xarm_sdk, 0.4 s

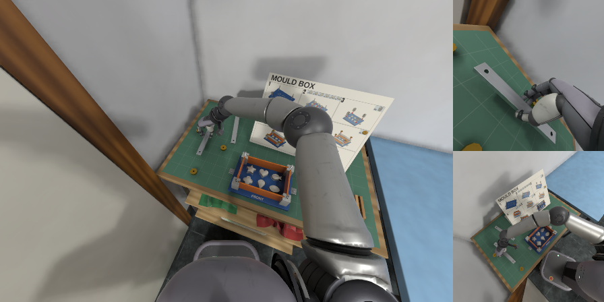R 582 90 833, 0 0 -100, 31 95 0, 18, tips 12 22 105, 20 52 106, 5 53 105, -8 34 51. Base. Head 0 54. Camera 125 -1 1350, 58 0 -81, 0 -100 0
arm.set_servo_cartesian([582.2, 90.3, 832.7, -179.9, -0.1, 161.7])
arm.set_gripper_position(187)
arm.move_thumb(12.2, 22.3, 104.9)
arm.move_index(20.2, 52.0, 106.2)
arm.move_middle(4.8, 53.2, 105.1)
arm.move_ring(-8.1, 34.0, 50.8)
base.move(0.0, 0.0, 0.0)
head.move(-0.1, 54.4)

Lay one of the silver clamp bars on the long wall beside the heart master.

arm.set_servo_cartesian([543.2, 22.7, 892.8, -180.0, -0.1, 185.4])
arm.set_gripper_position(32)
arm.move_thumb(13.5, 33.3, 102.1)
arm.move_index(19.1, 45.5, 104.6)
arm.move_middle(4.6, 49.2, 103.4)
arm.move_ring(-8.1, 35.0, 47.7)
base.move(-0.2, -0.2, 0.0)
